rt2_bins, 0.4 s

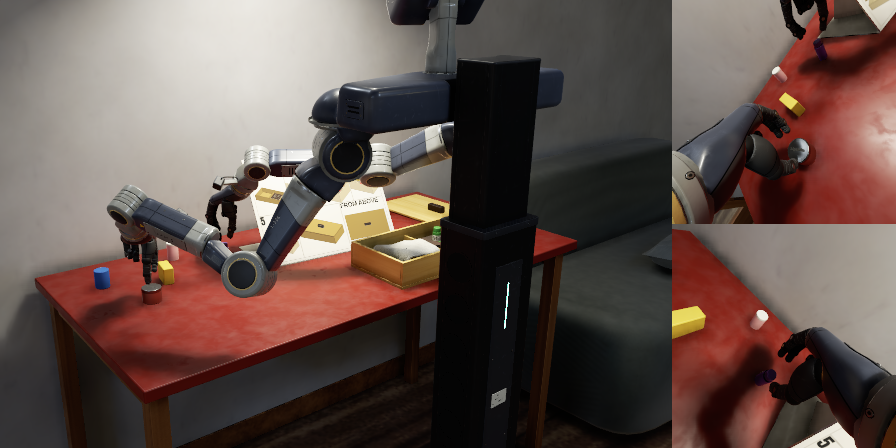R 616 190 854, 6 1 -100, 98 20 6, 42, tips 15 18 124, 24 75 126, 6 75 125, -10 41 66, -21 39 59. L 505 447 833, 5 -3 -100, -87 48 -6, 43, tips 15 -18 125, 24 -75 125, 6 -75 126, -10 -40 66, -21 -39 60. Base. Camera -951 1037 1452, 75 -59 -31, -62 -79 0

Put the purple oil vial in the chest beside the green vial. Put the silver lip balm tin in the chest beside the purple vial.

0 128 127 128 128 128 128 142 128 128 128 128 128 128 128 128 128 128 128 128 128 128 128 128 128 128 128 128 128 141 128 128 128 128 128 128 128 128 128 128 128 128 128 128 128 128 128 128
